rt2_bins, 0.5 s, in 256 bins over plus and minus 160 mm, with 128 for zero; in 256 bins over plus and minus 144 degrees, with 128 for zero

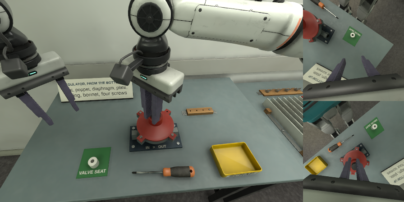R 388 -1 180, 0 0 -100, 65 76 0, 19. L 403 267 177, 0 0 -100, -70 71 0, 64. Base. Head 0 46. Camera 151 0 489, 70 0 -72, 0 -100 0

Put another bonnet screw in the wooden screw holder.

0 114 151 79 128 128 128 218 128 128 128 128 128 128 128 128 128 128 128 128
